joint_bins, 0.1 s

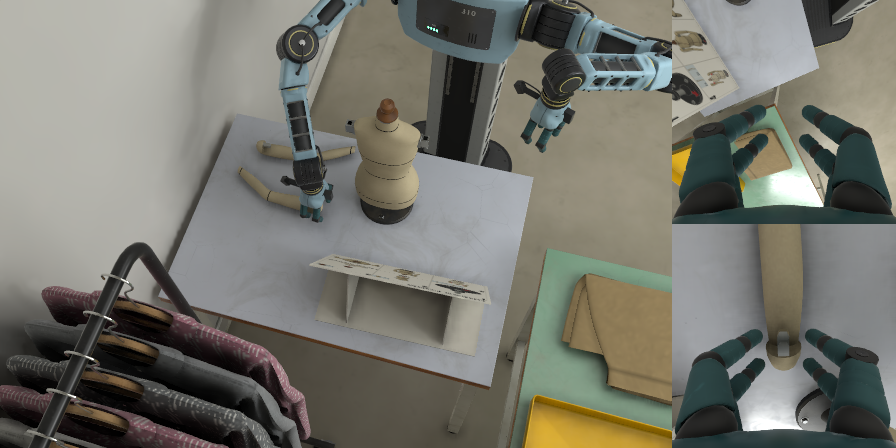R joints 84 24 -124 61 -73 60 30, 538 -204 775, -8 -1 -100, -99 -6 8, 44, tips 19 -30 131, 19 30 131, -19 30 131, -19 -30 131. L joints 127 75 -94 120 -65 112 -145, 353 299 1161, 0 0 -100, -97 26 0, 36, tips 19 26 131, 19 -26 131, -19 -26 131, -19 26 131. Torso joints 713. Base. Camera 1338 342 2531, -39 -24 -89, -42 90 -6

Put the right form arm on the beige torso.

127 128 128 127 128 127 128 99 128 128 128 128 128 128 128 128 128 128 128 128 128 128 128 128 128 128 128 82 128 128 128 128 128 128 128 128 128 128 128 128 128 128 128 128
